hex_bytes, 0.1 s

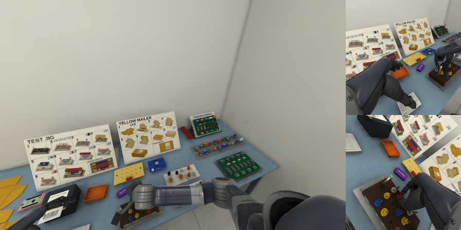R -187 666 265, 0 100 0, -70 0 71, 0, tips 15 35 124, 16 55 126, 7 44 65, -10 42 58, -22 41 52. L -415 567 161, 53 83 19, 6 19 -98, 96, tips 15 12 123, 21 -106 124, 4 -106 125, -13 -107 122, -28 -104 102. Base. Camera 715, 0 53 85, 100 0 0

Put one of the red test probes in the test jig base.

800800800800800800FFF800800800800800800800800800800800800800800800800800800800800800000800800800800800800800800800800800800800800800800800800
